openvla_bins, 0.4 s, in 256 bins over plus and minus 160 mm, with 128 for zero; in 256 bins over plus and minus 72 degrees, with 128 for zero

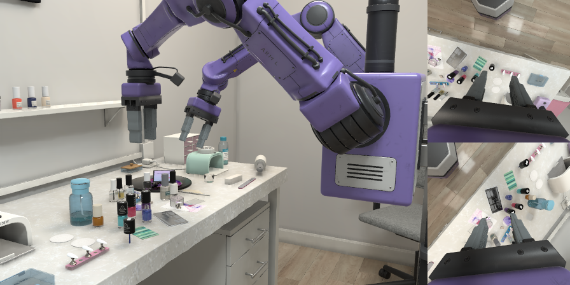R -65 -6 1277, -34 94 -8, -82 -34 -47, 50. L -165 -15 993, 0 99 15, -41 14 -90, 50. Camera 423, 0 -99 -16

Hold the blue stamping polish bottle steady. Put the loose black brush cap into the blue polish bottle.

111 152 116 98 165 146 135 117 162 144 128 121 126 136
